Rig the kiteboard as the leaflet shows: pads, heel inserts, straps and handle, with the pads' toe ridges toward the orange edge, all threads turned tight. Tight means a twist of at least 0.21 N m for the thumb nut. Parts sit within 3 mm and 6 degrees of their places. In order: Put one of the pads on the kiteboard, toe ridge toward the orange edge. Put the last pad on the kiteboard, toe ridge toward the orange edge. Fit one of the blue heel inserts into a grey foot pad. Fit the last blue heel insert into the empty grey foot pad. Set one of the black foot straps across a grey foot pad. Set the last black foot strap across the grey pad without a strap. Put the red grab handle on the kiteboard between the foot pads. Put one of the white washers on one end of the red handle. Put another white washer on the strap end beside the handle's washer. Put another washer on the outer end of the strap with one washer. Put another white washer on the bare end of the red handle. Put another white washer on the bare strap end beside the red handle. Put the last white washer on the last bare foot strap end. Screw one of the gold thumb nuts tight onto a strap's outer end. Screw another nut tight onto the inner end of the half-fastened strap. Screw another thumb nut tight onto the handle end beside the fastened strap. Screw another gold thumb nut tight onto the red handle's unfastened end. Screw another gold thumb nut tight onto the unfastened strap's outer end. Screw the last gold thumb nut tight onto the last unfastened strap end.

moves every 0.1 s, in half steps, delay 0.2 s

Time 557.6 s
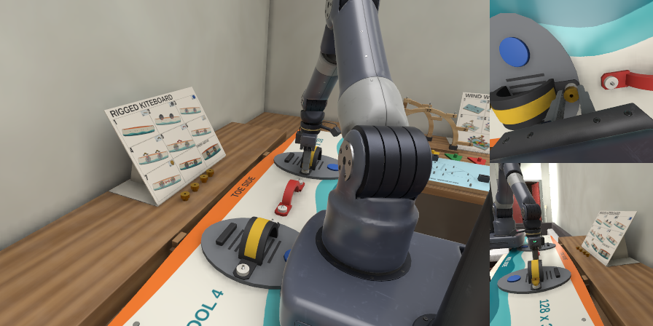C524 R557608481500600499468499405027e555485425

hold
hold
R499502498500504500511
hold
hold
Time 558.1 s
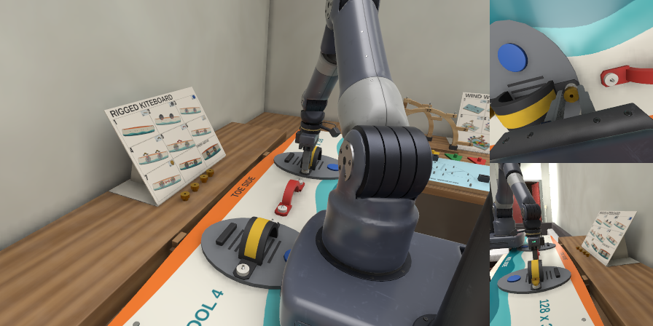C524 R557608481500600499460499408031e555485425

R500498500
hold
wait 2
R492480498500492500500
R482462499500482500500
R457460499500464500500
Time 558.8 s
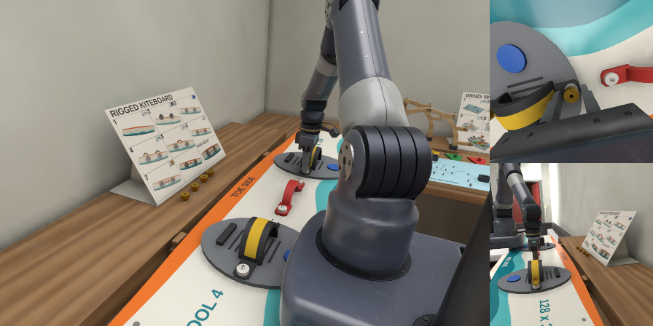C524 R556606481500600499461499408038e555485425

R434470499500446500505
R423482501500436500500
R425492501500434500500
R427496502500434500500
R428498500500436500500
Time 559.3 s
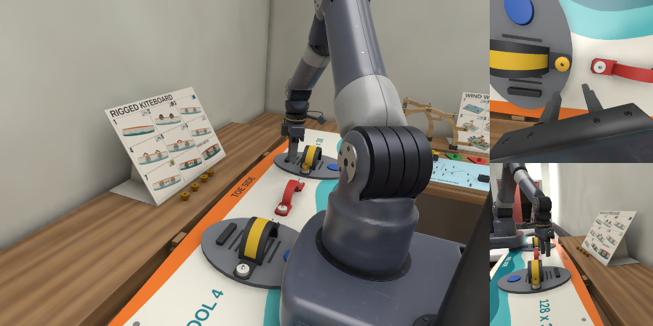C524 R539600481501600499509499400043e546481422

R430502500499436502500
R434504501499434502500
R434504501500434500500
R434504499500434500500
R434504499499434502500
